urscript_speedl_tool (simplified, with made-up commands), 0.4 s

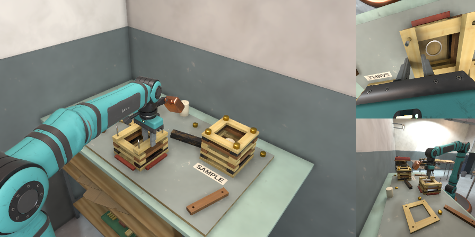R -95 674 824, 0 100 0, -76 0 65, 28. Base. Camera 789, 1 57 82, 100 -2 0

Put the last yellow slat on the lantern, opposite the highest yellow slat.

speedl(in_tool([0.001, 0.000, 0.014, -0.02, 0.00, 0.00]), a=5)
rq_move(203)
set_base([0.000, 0.000, 0.000])
